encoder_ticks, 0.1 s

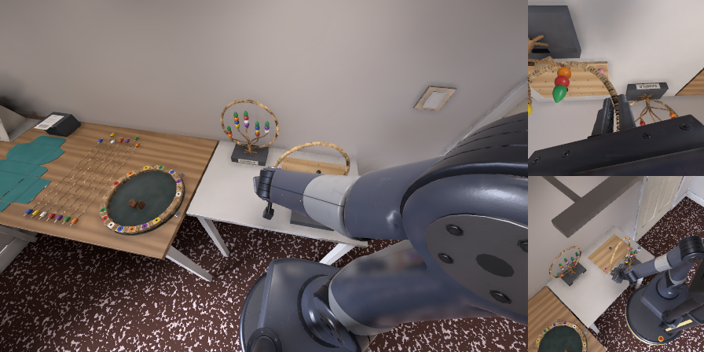R joints -46 11 122 -53 28 73, 375 209 186, 59 7 -81, -27 96 -11, 11. Torso joints 498. Base. Camera 12 169 714, 58 12 -81, 20 -98 0
1522,2173,3434,1440,2365,2875,11,498,0,0,2048

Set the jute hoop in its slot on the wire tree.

1556,2116,3487,1313,2332,3108,0,498,0,0,2048
